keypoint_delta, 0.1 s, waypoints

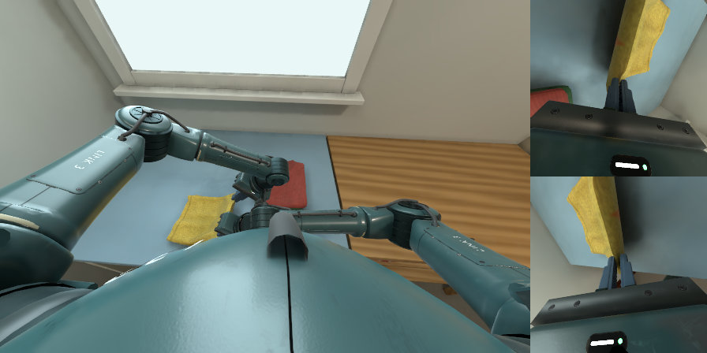R -125 522 190, -60 78 17, 76 62 -17, 8. L -99 523 317, -63 77 8, -75 -63 17, 3. Base. Head 5 52. Camera 616, 0 79 62, 100 0 0

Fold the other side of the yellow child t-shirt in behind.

R495491500503503500496498501 L495491502507507497501500498 B500500500
